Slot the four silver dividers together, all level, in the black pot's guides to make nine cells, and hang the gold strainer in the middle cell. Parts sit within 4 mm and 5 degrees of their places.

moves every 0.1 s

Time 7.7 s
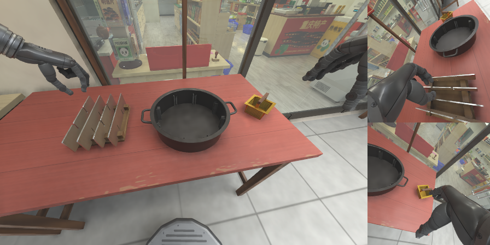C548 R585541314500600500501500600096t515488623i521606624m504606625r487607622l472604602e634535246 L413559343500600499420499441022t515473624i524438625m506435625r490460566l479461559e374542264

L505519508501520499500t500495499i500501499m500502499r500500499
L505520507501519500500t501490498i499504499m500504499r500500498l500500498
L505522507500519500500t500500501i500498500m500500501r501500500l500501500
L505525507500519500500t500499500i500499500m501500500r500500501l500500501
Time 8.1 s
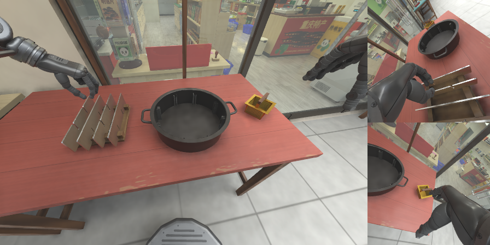C548 R585541314500600500501500600096t515488623i521606624m504606625r487607622l472604602e634535246 L415568347500600500406500466010t516465623i523441624m506439624r490460565l479461558e378544270

L505528507500518500500t499505501i501496501m500498501
L504529506500512500500
L503525503500505500500
L501515501m500499500
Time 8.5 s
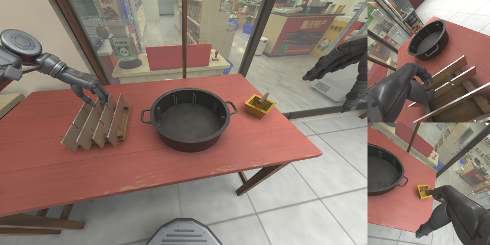C548 R585541314500600500501500600096t515488623i521606624m504606625r487607622l472604602e634535246 L417580349500600499401500483018t515470624i524437625m506437625r490460566l479461560e381548275

L500504499
hold
L500499499
hold
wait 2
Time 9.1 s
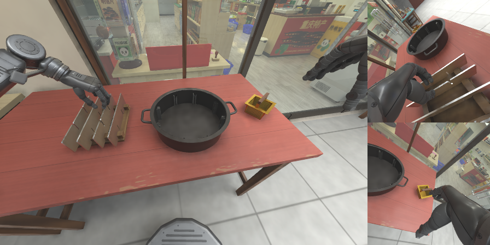C548 R585541314500600500501500600096t515488623i521606624m504606625r487607622l472604602e634535246 L417582349500600500401500483018t515470624i524437625m506436625r490460566l479461560e381549275

R500498498 L500498499
hold
L500498499
hold
hold
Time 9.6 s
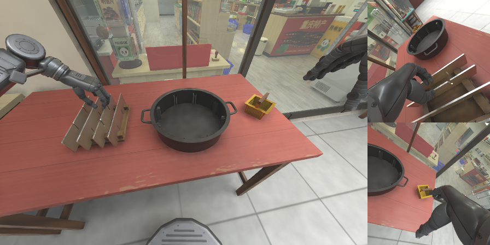C548 R585540314500600500501500600096t515488623i521606624m504606625r487607622l472604602e634535246 L417581349500600500401500483018t515470624i524437625m506436625r490460566l479461560e381549275

L500506498
L501514498e498502498
L500521499
L500521499t500498500i500502500m500502500
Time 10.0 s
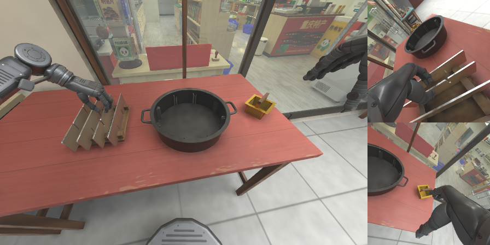C548 R585540314500600500501500600096t515488623i521606624m504606625r487607622l472604602e634535246 L417588349500600500401500483018t515470624i524437625m506436625r490460566l479461560e380550274

L500519498t500496500i500504500m500505500
L501514499i500505500
L501508499t500496500i500505500m500505500
Lt500497500i500505500m500505500
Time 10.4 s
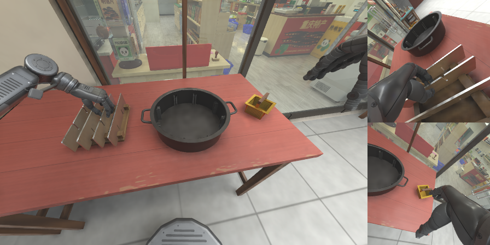C548 R585540314500600500501500600096t515488623i521606624m504606625r487607622l472604602e634535246 L417593349500600499401500483008t515465624i524442625m506442625r490460566l479461560e380553273

L500500499t500497500i500505500m500505500
Lt500497500i500505500m500505500
Lt500496500i500505500m500505500
Lt500499500i499501500m500500499
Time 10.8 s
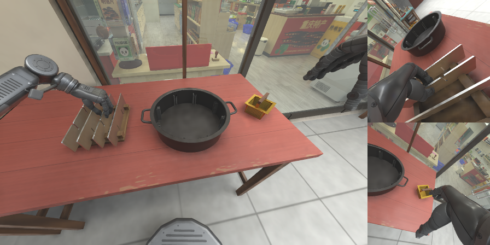C548 R585540314500600500501500600096t515488623i521606624m504606625r487607622l472604602e634535246 L417594349500600500401500483001t515464625i524447626m506447626r490460566l479461560e380553273

Lt501494498i499502498m500502498r500500499l500500499
Lt501489496i498504497m500504497r500500497l500500497
Lt501488495i499506497m500505497l501500497
L500494499t501489496r500500497
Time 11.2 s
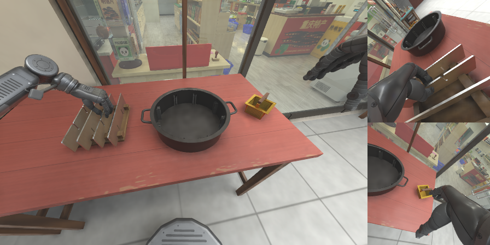C548 R585540314500600500501500600096t515488623i521606624m504606625r487607622l472604602e634535246 L417594349500600499401500483000t515462624i524447625m507447624r490460563l479461557e380553273

L500484499m499506497r500500497l501499497
L501472499i498506498m499506498r500500497
L501462499r500500497l500500498
L502454499500498501500m500505498r500500497l500500498e505482505
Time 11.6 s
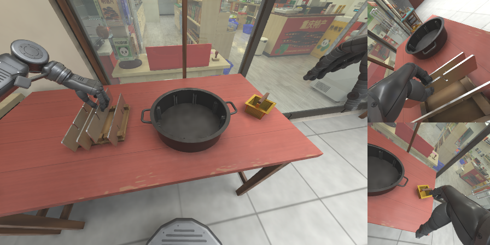C548 R585540314500600500501500600096t515488623i521606624m504606625r487607622l472604602e634535246 L417582349500600500402500483000t515462624i523447625m506447625r490460560l479460554e381550274

L505447500500495501500e506477504
L516452501500491500500r500499498l500499498e506479504
L531467502500486500500e504486502
L540482503500481500500e501492499
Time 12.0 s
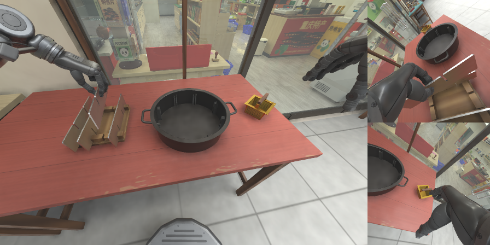C548 R585541314500600500501500600096t515488623i521606624m504606625r487607622l472604602e634535246 L426566350500600500406500467000t515462624i523447625m507447625r490459558l479459552e382542276

L541492504501480500500r499499499l500499499e501494500
L539497504501480500500e502494501
L537498503500480500500
L536499503500480499500i499505498r500499499
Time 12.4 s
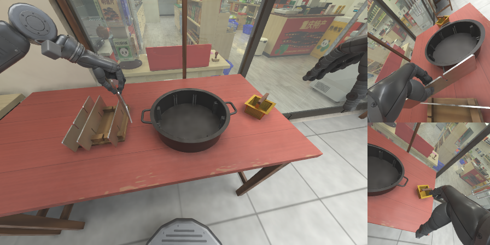C548 R585541314500600500501500600096t515488623i521606624m504606625r487607622l472604602e634535246 L442565352499600500419499441000t515462624i523447625m507447625r490459557l478458551e383540276

L534498503501480499500
L533498503500480500500
L533498503500480500500
L533498503500479500500e515484511
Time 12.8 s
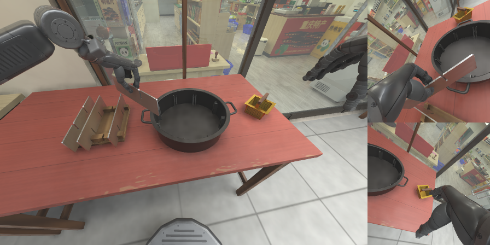C548 R585541314500600500501500600096t515488623i521606624m504606625r487607622l472604602e634535246 L456565354500600500439500421000t515462624i524447625m507447625r490458556l478458551e387536280

L532499502500479500500e517483511
L532498502501480500500e520484513
L533498503501480499500e525485516
L533498503500480499500e528486517
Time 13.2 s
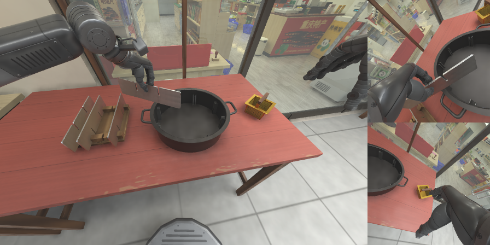C548 R585540314500600500501500600096t515488623i521606624m504606625r487607622l472604602e634535246 L470565355500600500464500407000t515462624i524447625m507447625r490458556l478458551e396529285

L534498503500480500500e533483517
L536498503500480500500
L538498503500480500500
L542499503500480500500
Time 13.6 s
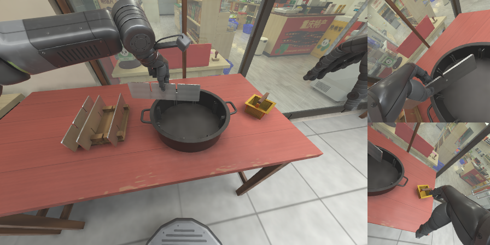C548 R585540314500600500501500600096t515488623i521606624m504606625r487607622l472604602e634535246 L485565357500600500492500400000t515462624i524447625m507447625r490458556l478458551e411522292

L545499504500480500500
L544501504501483500500e553492513
L540505504501489500500e546498510
L530507503500495500500e533503507
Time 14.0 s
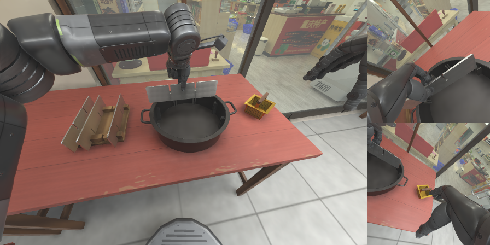C548 R585541314500600500501500600096t515488623i521606624m504606625r487607622l472604602e633535246 L503567359499600500513500401000t515462624i524447625m507447625r490458556l478458551e432520298

L520510501500498499500e521505505
L509509500m499506497r500499499
hold
hold
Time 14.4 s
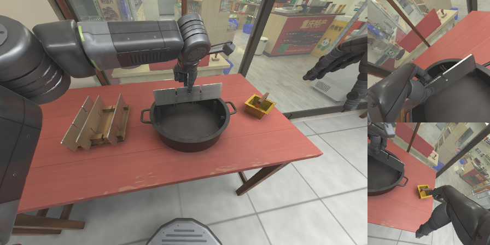C548 R584541314500600500501500600096t515488623i521606624m504606625r487607622l472604602e633535246 L507570359500600500514500401000t515462624i524447625m506447625r490457556l478458551e438521299

hold
hold
hold
hold
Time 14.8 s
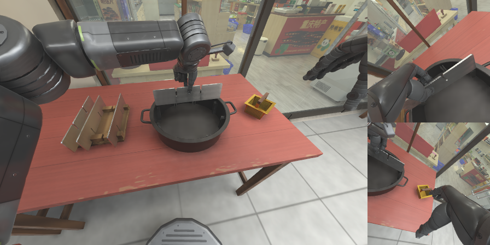C548 R584541314500600500501500600096t515488623i521606624m504606625r487607622l472604602e633535246 L507570359500600500514500401000t515462624i524447625m506447625r490457556l478458551e438521299

hold
L498498499
hold
hold
hold
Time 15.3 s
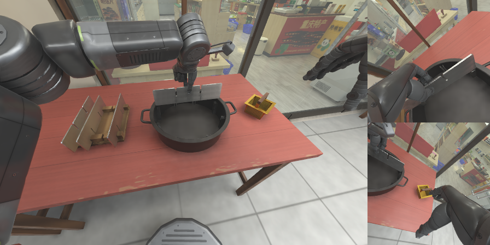C548 R585541314500600500501500600096t515488623i521606624m504606625r487607622l472604602e633535246 L507570359500600500514500401000t515462624i524447625m506448625r490457556l478458551e438521299

L499502499502501501500
L499505500504501501500
L499507500505501501500
L499506501504501501500
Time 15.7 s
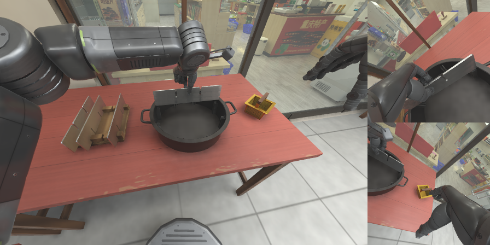C548 R585541314500600500501500600096t515488623i521606624m504606625r487607622l472604602e633535246 L507572360499600505513505401000t515462624i524447625m506448625r490457556l478458551e437522300

L499507501503501501500
L499508503
L498508504
L498507505
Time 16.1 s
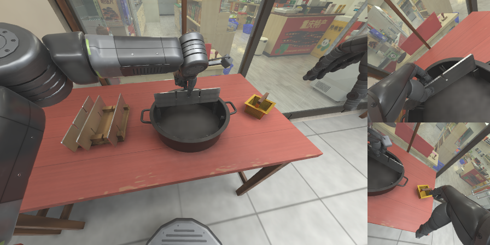C548 R585541314500600500501500600096t515488623i521606624m504606625r487607622l472604602e633535246 L506576361498600507512507401000t515462624i524447625m506448625r490457556l478458551e437524301

L498506503
L499505501
L499506499
L499505499
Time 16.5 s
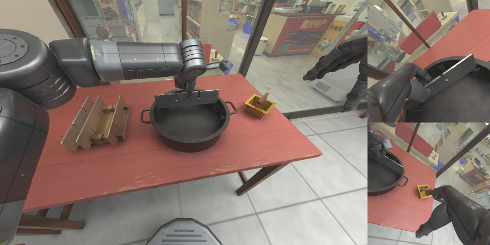C548 R584541314500600500501500600096t515488623i521606624m504606625r487607622l472604602e633535246 L506579362498600507512507401000t515462624i524447625m506448625r490457556l478458551e437526301

L499503499
hold
Lt500489497i499504499
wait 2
L499500499t502481492i498509496m499510494r500500501
L499502499t503470485i497514493m499515491
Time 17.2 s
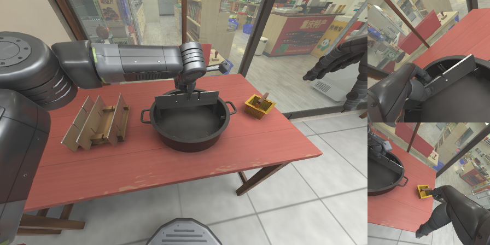C548 R585541314500600500501500600096t515488623i521606624m504606625r487607622l472604602e633535246 L506580363498600507512507401000t515462624i524447625m506448625r490457556l478458551e437526302

L499508499t504469484i496515493
L499514499t504469484m500516491e502505502
L499519499i496516493r500500499e501506502
L499520499i499518492e502508503
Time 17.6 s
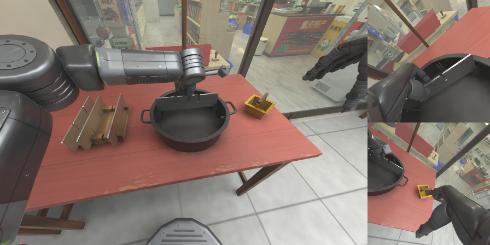C548 R585541314500600500501500600096t515488623i521606624m504606625r487607622l472604602e633535246 L507584363498600507511508401000t514460623i518447625m505447625r490457556l478458551e438527302

L498521499i501519491e500510503
L498521499e501510503
L499521499t503470485i497516493
L499521499
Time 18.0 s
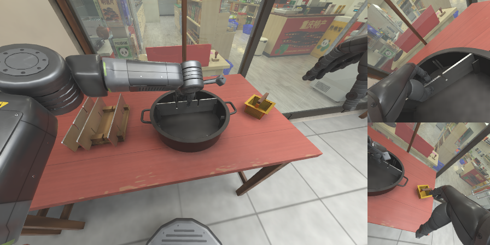C548 R584541314500600500501500600096t515488623i521606624m504606625r487607622l472604602e633535247 L506591363498600507512508401000t515461623i523448625m504448625r490457556l478458551e438531303

L499521499
L498519499
L498513499
hold
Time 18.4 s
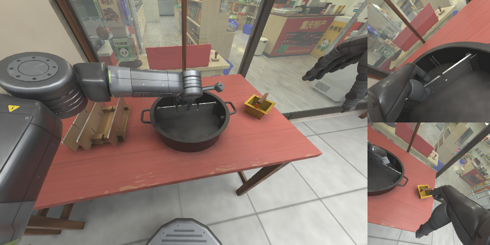C548 R584541314500600500501500600096t515488623i521606624m504606625r487607622l472604602e633535247 L507596363498600508511508401000t514460623i522448625m504448625r490457556l478458551e438534305

hold
hold
L498506500t501484494i499508497m501508496
L498502500t501500500i500501500m500501500
L499499500t500501500i500499500m499499500
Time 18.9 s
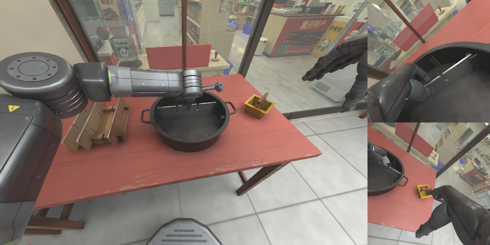C548 R585541314500600500501500600096t515488623i521606624m504606625r487607622l472604602e633535247 L506596363498600507511508401000t515462624i522447626m505448625r490457556l478458551e438534304

L499494499t500501500i500498500m499498500
L499482498t500500499i500497500m500498500
L498471498t500501499i499497500m500497500e500485496
L494460498500502500500t500507500i500491500m500492500r500500503l500502502e495479493
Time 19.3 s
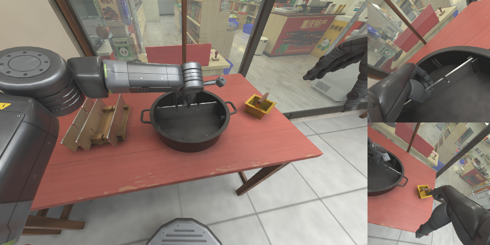C548 R584540314500600500501500600096t515488623i521606624m504606625r487607622l472604602e633535246 L506590362498600507512507401004t515464623i521444626m504445625r490457556l478458551e437530303

L487455498499505500500i501492500m501492501r500501504l501503503e486478491
L472459495499510500500t500504501i502494500r500502507l501502505e467484488
L457473492499514500500i502498500m502498500e450492485
L447484492500517500500r500500503l500500503e440499481
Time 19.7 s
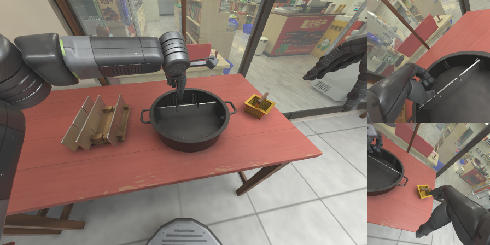C548 R584540314500600500501500600096t515488623i521606624m504606625r487607622l472604602e633535246 L496574361498600506499506400018t514470624i523437626m506437626r490459563l479461556e424523298

L446494491499519500500m501499500r500500502
L448499491499520500500r500500502l500500502
L451501491499519501500
L453500492499519501500r500500502l500500502
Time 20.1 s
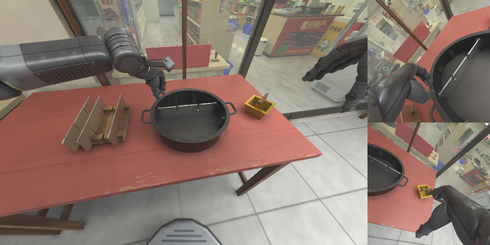C548 R585541314500600500501500600096t515488623i521606624m504606625r487607622l472604602e634535246 L475574358500600506472506404018t515470624i524437626m507437626r490459565l479461558e401529289

L454499492499520501500r500501501e462514475
L455499493499520500500e467514475
L455499493499520500500
L457499493499520501500
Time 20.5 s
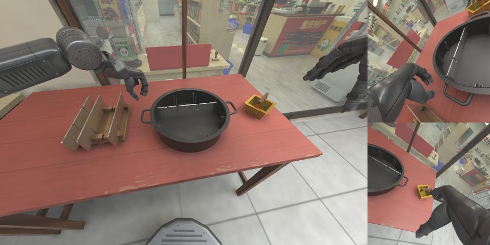C548 R585541314500600500501500600096t515488623i521606624m504606625r487607622l472604602e634535246 L456573355501600505446504416018t515470624i524437626m507437626r490460566l478461560e386535278

L457499492499520501500
L456499492499520501500
L457499492499520501500
L456500493499520501500e492508491
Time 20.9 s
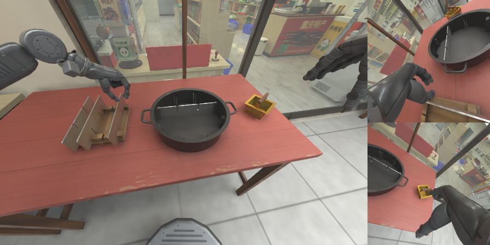C548 R585540314500600500501500600096t515488623i521606624m504606625r487607622l472604602e634535246 L438573352501600503424503435018t515470624i524437626m507437626r490460566l478461560e379541271

L454499493499520501500e494504492
L452499492499520501500
L450499491499520501500
L447500491499519501500
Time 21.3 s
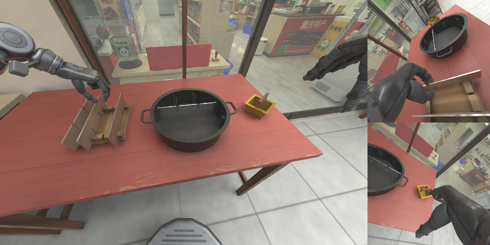C548 R585540314500600500501500600096t515488623i521606624m504606625r487607622l472604602e634535246 L418573349501600501409501459018t515470624i524437626m507437626r490460566l478461560e377543269

L446501491499518501500
L449504491499515501500
L454510492499513501500e505500507
L468516494
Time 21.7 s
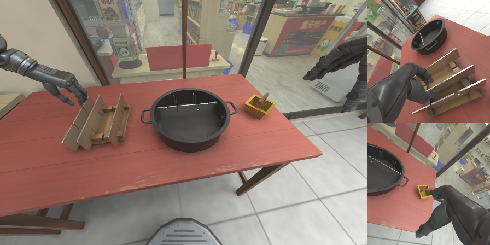C548 R585541314500600500501500600096t515488623i521606624m504606625r487607622l472604602e634535246 L397576346501600500402501480018t515470624i524437626m507437626r490460566l478461560e378545270

L482519496500503501500
L493514498
L498504499
hold
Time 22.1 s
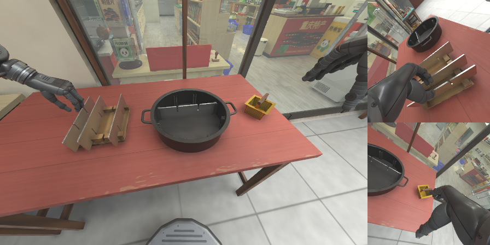C548 R585541314500600500501500600096t515488623i521606624m504606625r487607622l472604602e634535246 L392582345500600500402500482018t515470624i524437626m507437626r490460566l478461560e378547270

hold
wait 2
L502499499
hold
hold
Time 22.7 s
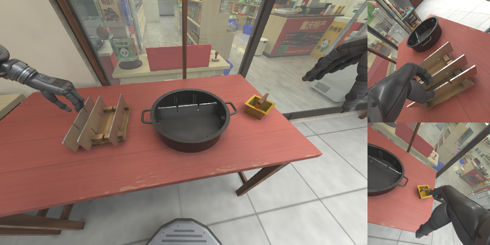C548 R585541314500600500501500600096t515488623i521606624m504606625r487607622l472604602e634535246 L392582345500600500402500482018t515470624i524437626m507437626r490460566l478461560e378547270

hold
L500506499
L500514499
L500520499500501500500
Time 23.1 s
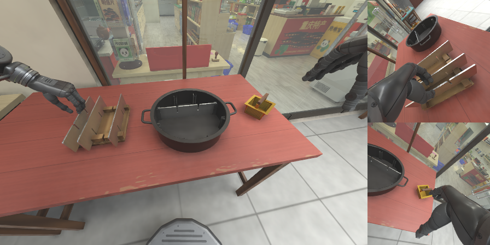C548 R585541314500600500501500600096t515488623i521606624m504606625r487607622l472604602e634535246 L392584345500600500402500482018t515470624i524437626m507437626r490460566l478461560e378548270

L500522499t500497500i500504500m500504500
L500519499t500495500i500506500m500506500
L500514499t500495500i500506500m500506500
L501507499t500495500i500506500m500506500
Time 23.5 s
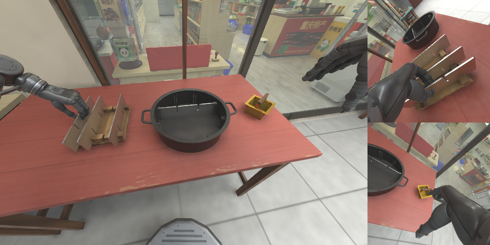C548 R585541314500600500501500600096t515488623i521606624m504606625r487607622l472604602e634535246 L392593345500600500401500483009t515466625i524442626m507442626r490460566l478461560e377551269

L501503499t500495500i500506500m500506500
Lt500495500i500506500m500506500
Lt500498499m500502499
L500500499t501494498i499503498m499503498
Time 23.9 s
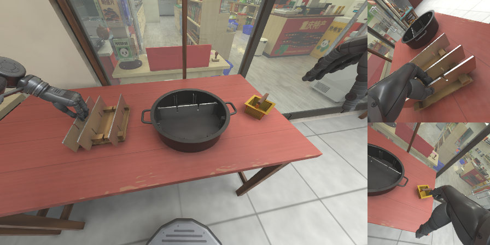C548 R585541314500600500501500600096t515488623i521606624m504606625r487607622l472604602e634535246 L392594345500600500401500483001t515463625i524447627m507447626r490460566l478461560e377551269

Lt501489496i498504497m499504497r500500497l501499498
Lt502485495i498505497m499505497
Lt502487495r500500497l501499497
Li499507498m500506497r500500497
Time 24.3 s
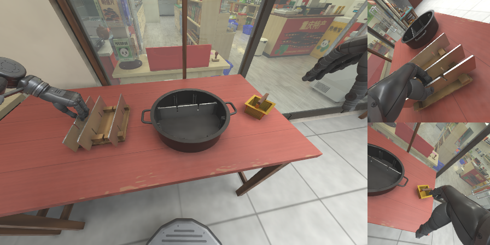C548 R585541314500600500501500600096t515488623i521606624m504606625r487607622l472604602e634535246 L392594345500600500401500483000t515461624i523447625m506447625r490460563l479460557e377552269

L501494499r500500497l500500498
L501485499r500500497l500500498
L501473499e502488503
L501463499r500500497l500499498e503485504
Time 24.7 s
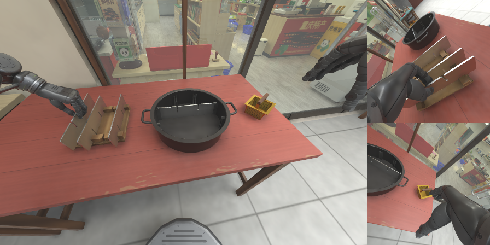C548 R585541314500600500501500600096t515488623i521606624m504606625r487607622l472604602e634535246 L392589345500600500401500483000t515462624i524447626m507447625r491460560l479460555e377549269

L502455499500499500500e505483505
L504450499500497500500r500499498l500499498e506482505
L515452499500493500500e503483500
L532465498500488500500e497489494
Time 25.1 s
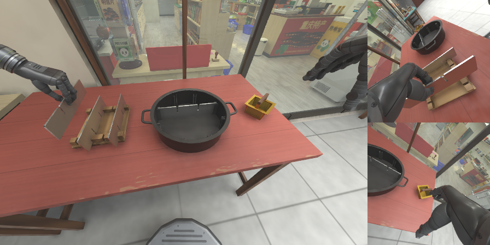C548 R585541314500600500501500600096t515488623i521606624m504606625r487607622l472604602e634535246 L395570345500600500402500478000t515462624i524447626m507447625r491459557l479459552e379542270

L545479498500485500500t501487496r499499499l500499498e493495487
L552489498500483500500e493498488
L552496497500481500500e494499489
L550499497500480500500r500498499e496497493
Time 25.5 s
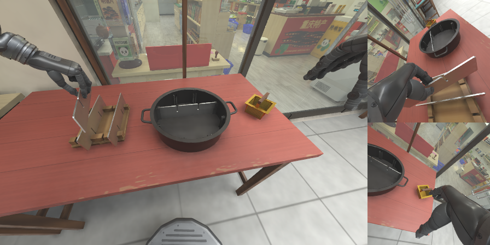C548 R585540314500600500501500600096t515488623i521606624m504606625r487607622l472604602e634535246 L415565344499600500410499456000t515461624i524447626m507447625r490459556l478458551e376540265

L546498497501480499500
L545499498500481499500
L543498498500481499500
L542499498500480500500
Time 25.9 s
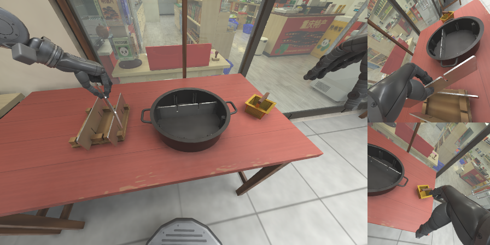C548 R585540314500600500501500600096t515488623i521606624m504606625r487607622l472604602e634535246 L434564343500600500426500433000t515461624i524447626m507447625r490457556l478458550e376538265

L541498498501480500500
L542497498501480499500e512484512
L542498498500480499500e515481514
L541498497500481500500
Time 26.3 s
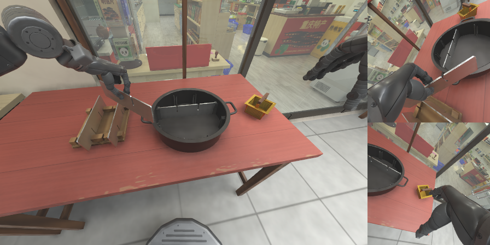C548 R585540314500600500501500600096t515488623i521606624m504606625r487607622l472604602e634535246 L451565343500600500448500415000t515461624i524447626m507447625r490457556l478458550e381532271

L541499498500481500500
L542498498500480499500
L543498497500480499500
L546498497500480500500e542476526
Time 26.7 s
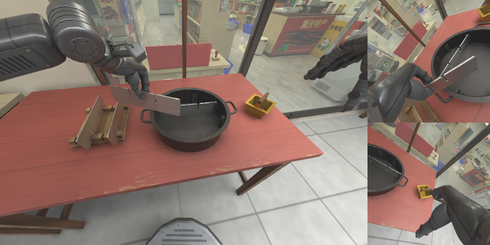C548 R585540314500600500501500600096t515488623i521606624m504606625r487607622l472604602e634535246 L469564342500600500473500404000t515461624i524447626m507447625r490457556l478458550e393524280

L548498498500481500500e548475525
L551498498500481500500e554477524
L553500497500482500500e557483523
L552500498501483500500e559488520
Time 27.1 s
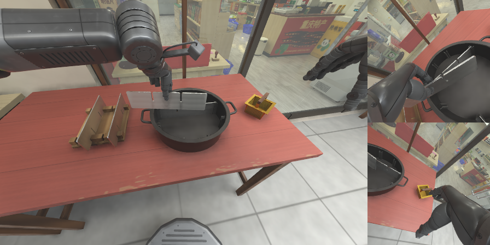C548 R585541314500600500501500600096t515488623i521606624m504606625r487607622l472604602e634535246 L490565342499600500500500400000t515461624i524447626m507447625r490457556l478458550e415515290

L546501498501487499500e553491514
L540504497500492499500
L528507498
L518510498500499500500
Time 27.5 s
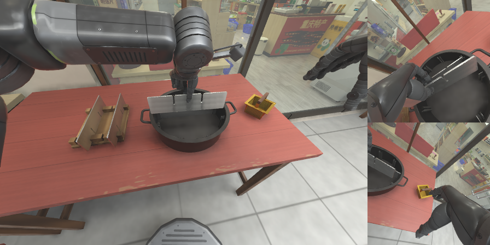C548 R584540314500600500501500600096t515488623i521606624m504606625r487607622l472604602e633535246 L507567341500600500513500401000t515461624i524447626m507447625r490457556l478458550e433513295

L509508499
L503504499
hold
hold
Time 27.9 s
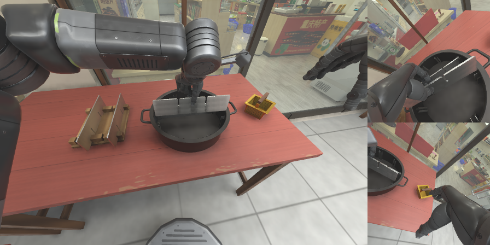C548 R584540314500600500501500600096t515488623i521606624m504606625r487607622l472604602e633535246 L510570341500600500514500401000t515461624i524447626m507447625r490457556l478458550e436515296

hold
hold
hold
L498498499
hold
